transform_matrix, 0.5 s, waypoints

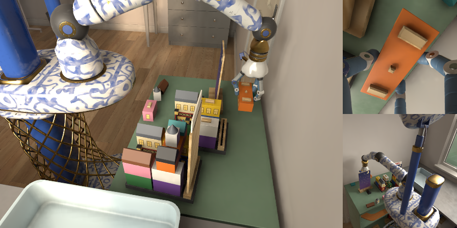R 669 54 104, 0 0 -100, 99 -12 0, 59, tips 0 -43 147, 30 18 147, -29 18 147. Base. Camera 434 -728 649, -7 76 -65, 100 8 -1
matrix: 0.121 0.993 0.003 0.669 0.993 -0.121 0.005 0.054 0.005 0.002 -1.000 0.104; gripper: 0.059; thumb: 0.000 -0.043 0.147; index: 0.030 0.018 0.147; middle: -0.029 0.018 0.147
base: 0.000 0.000 0.000

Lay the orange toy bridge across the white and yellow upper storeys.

matrix: 0.143 0.990 -0.001 0.594 0.990 -0.143 0.007 -0.039 0.007 -0.002 -1.000 0.189; gripper: 0.044; thumb: 0.000 -0.030 0.144; index: 0.026 0.010 0.145; middle: -0.024 0.010 0.145
